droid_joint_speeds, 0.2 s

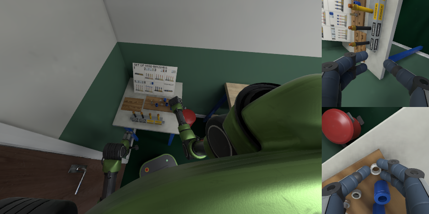R joints 10 0 88 -32 -62 -124, 491 -345 29, 0 0 -100, -54 84 0, 12, tips 0 -17 145, 12 11 147, -12 14 147. L joints -25 -31 137 0 -98 -1, 350 93 193, 67 -33 -66, -60 29 -75, 26, tips 0 22 145, 12 -21 147, -12 -21 147. Torso joints 785. Base. Head -22 60. Camera 93 -25 924, 46 -19 -86, -38 -92 0

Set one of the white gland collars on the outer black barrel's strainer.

[0.00, 0.00, 0.00, 0.00, 0.00, 0.00, 1.00, 0.000, 0.022, -0.002, 0.000, 0.018, -0.004, 0.000, -0.011, -0.004, 0.00, 0.00, 0.00, 0.00, 0.00, 0.00, 0.79, 0.000, 0.000, 0.000, 0.000, 0.000, 0.000, 0.000, 0.000, 0.000, 0.000, 0.000, 0.000, 0.00, 0.00, 0.00]
